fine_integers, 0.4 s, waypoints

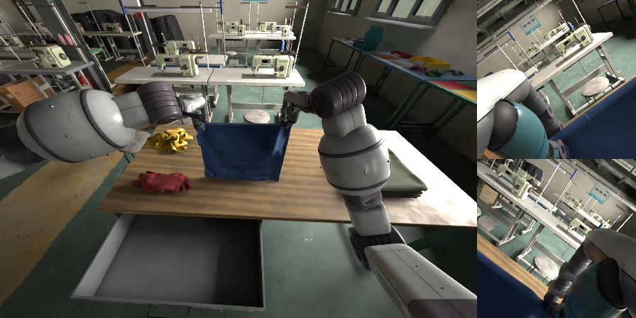R 720 -183 1141, 32 3 -95, 94 12 32, 0, tips 22 43 153, 31 61 154, 5 61 153. L 729 144 1119, 33 -4 -94, -93 14 -33, 0, tips 23 -47 154, 31 -64 155, 7 -60 154. Base. Head 0 45. Camera 183 0 1472, 71 0 -71, 0 -100 0
72032,-18255,114052,19237,21747,3488,0,2188,4334,15275,3057,6097,15435,504,6052,15271,72882,14426,111943,-18900,21944,-3665,0,2311,-4713,15351,3060,-6435,15549,734,-5959,15416,0,0,0,3,7856

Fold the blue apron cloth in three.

76364,-18405,112389,19364,21853,3310,0,2592,8014,13664,2771,3744,14203,706,5202,14762,77195,14366,110383,-19005,22043,-3421,0,2683,-8572,13524,2791,-3615,14210,689,-4765,14743,1,1,-1,-3,7855
